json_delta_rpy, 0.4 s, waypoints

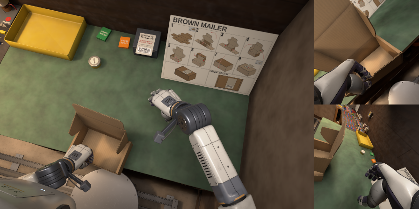R 449 -249 1104, 3 5 -100, 61 79 6, 60, tips 15 9 124, 21 84 125, 4 84 125, -13 85 122, -28 87 109. L 222 -14 948, -14 2 -99, -98 16 14, 0, tips 16 -39 124, 25 -51 126, 6 -50 123, -10 -40 61, -21 -40 55. Base. Camera 208 -292 1871, 32 7 -94, 25 -97 1

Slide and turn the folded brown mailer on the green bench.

{"right": {"position": {"x": -0.3, "y": 0.1, "z": 0.6}, "rotation": {"roll": 0.0, "pitch": 0.2, "yaw": -0.6}, "grip": 0.62, "thumb": {"thumb_x": 0.1, "thumb_y": 0.1, "thumb_z": 0.0}, "index": {"index_x": 0.3, "index_y": 0.1, "index_z": 0.3}, "middle": {"middle_x": -0.4, "middle_y": 0.7, "middle_z": -0.5}, "ring": {"ring_x": 0.0, "ring_y": 0.0, "ring_z": -0.5}}, "left": {"position": {"x": 10.8, "y": 1.8, "z": 0.0}, "rotation": {"roll": 0.0, "pitch": -0.1, "yaw": -0.3}, "thumb": {"thumb_x": 4.2, "thumb_y": -34.2, "thumb_z": -18.7}, "index": {"index_x": -7.1, "index_y": 19.5, "index_z": -9.8}, "middle": {"middle_x": -1.0, "middle_y": 12.2, "middle_z": -7.3}, "ring": {"ring_x": 0.1, "ring_y": -0.9, "ring_z": -4.3}, "little": {"little_x": -0.3, "little_y": -0.8, "little_z": -3.0}}, "base": {"forward": 0.0, "left": -0.1, "turn_left": 0.0}}
